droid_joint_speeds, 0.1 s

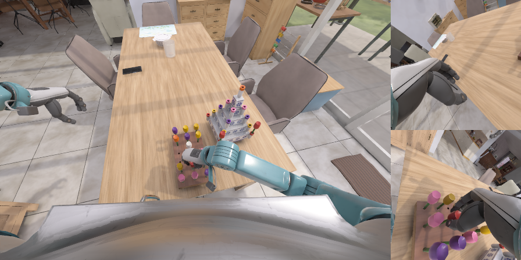R joints 21 25 -61 123 21 -71 11, 291 5 126, 0 0 -100, 52 85 0, 20, tips 16 27 125, 22 63 125, 4 63 125. L joints 52 93 -52 123 71 -52 32, 419 401 319, 0 0 -100, -99 10 0, 41, tips 15 -19 124, 21 -75 126, 4 -75 125. Torso joints 388. Base. Head -2 57. Camera 112 -2 671, 54 -2 -84, -4 -100 0

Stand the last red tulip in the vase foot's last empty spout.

[0.19, -0.08, 0.12, 0.36, 0.18, -0.51, 0.12, 0.95, 0.000, 0.000, 0.000, 0.000, 0.000, 0.000, 0.000, 0.000, 0.000, 0.00, 0.00, 0.00, 0.00, 0.00, 0.00, 0.00, 0.56, 0.000, 0.000, 0.000, 0.000, 0.000, 0.000, 0.000, 0.000, 0.000, 0.000, 0.000, 0.000, 0.00, 0.00, 0.00]
